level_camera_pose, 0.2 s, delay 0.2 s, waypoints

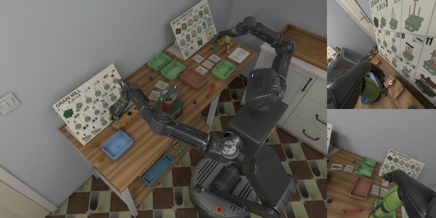R 326 971 1152, -20 97 -16, -62 0 79, 96, tips 15 -12 123, 21 106 124, 4 106 125, -13 107 122, -28 104 102. L -280 1182 803, 0 100 0, 83 0 56, 28, tips 15 -25 124, 24 -69 125, 6 -68 125, -10 -40 66, -21 -39 59. Base. Camera 1287, -1 81 59, 100 1 0
R582743538480597484438500579096t500500500i500500500m500500500r500500500l500500500 L430796451500600500583500556028t500500500i500500500m500500500r500500500l500500500 B500500500

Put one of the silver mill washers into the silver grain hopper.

R582743538480597485438500578096 L427801450500600500579500561029l501500500
